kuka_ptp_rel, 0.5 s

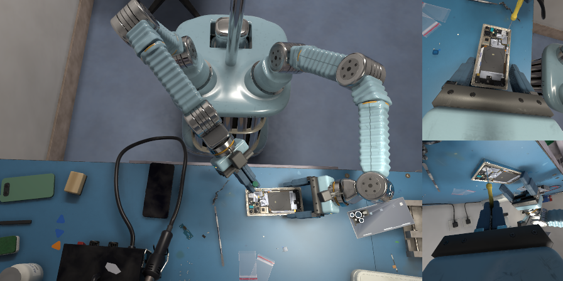R joints -7 16 25 97 -10 23 -16, 577 37 99, 60 60 -53, -70 71 1, 8. L joints 13 32 18 65 19 81 92, 601 157 23, 4 -74 -67, -100 -6 0, 77. Torso joints 245. Camera 754 -78 930, -34 0 -94, -3 100 1

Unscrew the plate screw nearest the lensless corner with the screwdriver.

R: PTP_REL {A1 14.59, A2 7.89, A3 15.29, A4 -9.05, A5 12.19, A6 13.81, A7 -26.15}
R: GRIP(0.2)
L: GRIP(67.5)
